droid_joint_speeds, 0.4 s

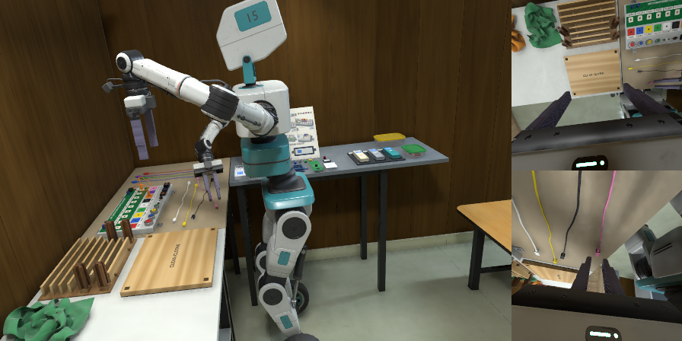R joints 57 47 -92 123 83 -42 143, 277 11 845, -15 69 -71, -98 -21 0, 27. L joints 137 61 -108 91 -67 113 -149, 410 379 1189, 0 0 -100, 0 -100 0, 128. Torso joints 382. Base. Camera 100 1493 1481, -1 -94 -34, -99 5 -10

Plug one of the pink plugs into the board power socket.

[-0.07, -0.08, -0.03, -0.09, -0.08, 0.05, -0.01, 0.79, 0.00, 0.00, 0.00, 0.00, 0.00, 0.00, 0.00, 0.00, 0.000, 0.000, 0.000, 0.000]
